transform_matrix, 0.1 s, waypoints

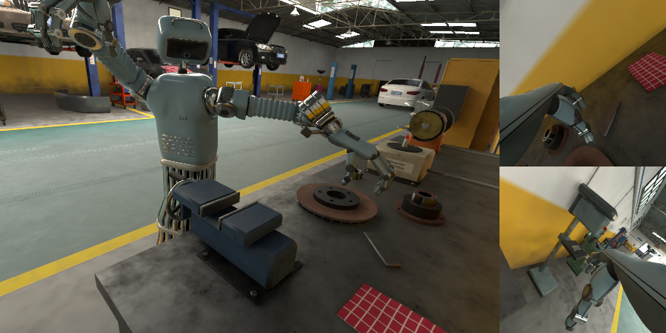R 572 109 1315, 0 0 -100, 100 0 0, 108, tips 16 23 126, 25 155 127, 7 155 127, -11 156 122, -28 156 103. L 294 703 1026, -8 1 -100, -20 -98 0, 68, tips 16 -47 128, 25 -131 127, 6 -131 127, -11 -132 122, -28 -135 106. Camera 1003 605 1295, -89 -28 -35, -32 94 7
right matrix: 0.000 1.000 0.001 0.572 1.000 0.000 0.000 0.109 0.000 0.001 -1.000 1.315; gripper: 0.108; thumb: 0.016 0.023 0.126; index: 0.025 0.155 0.127; middle: 0.007 0.155 0.127; ring: -0.011 0.156 0.122; little: -0.028 0.156 0.103
left matrix: 0.977 -0.198 -0.083 0.294 -0.198 -0.980 0.013 0.703 -0.084 0.004 -0.996 1.026; gripper: 0.068; thumb: 0.016 -0.047 0.128; index: 0.025 -0.131 0.127; middle: 0.006 -0.131 0.127; ring: -0.011 -0.132 0.122; little: -0.028 -0.135 0.106

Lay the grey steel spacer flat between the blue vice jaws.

right matrix: 0.000 1.000 0.000 0.571 1.000 0.000 0.000 0.109 0.000 0.000 -1.000 1.315
left matrix: 0.991 0.094 -0.096 0.296 0.095 -0.995 0.012 0.755 -0.094 -0.021 -0.995 0.974; index: 0.025 -0.132 0.127; middle: 0.006 -0.132 0.127; little: -0.028 -0.135 0.107
